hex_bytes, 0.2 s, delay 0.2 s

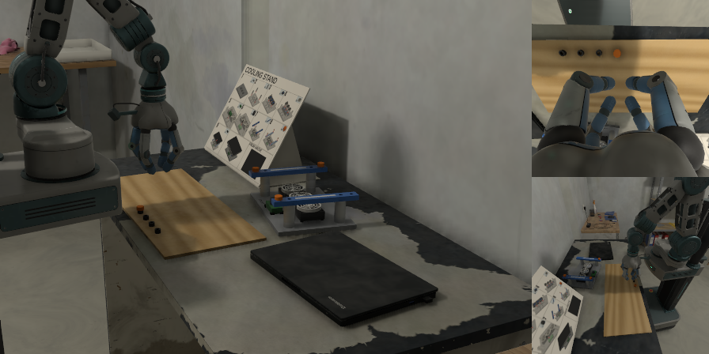R -260 517 1638, 1 100 0, 33 0 95, 32, tips 0 -25 157, 26 0 158, 0 25 157, -25 0 157. Base. Camera 641, 0 32 95, 100 -1 0

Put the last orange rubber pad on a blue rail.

800800800800800800CD18008008008008008008008008008008008006AA800803
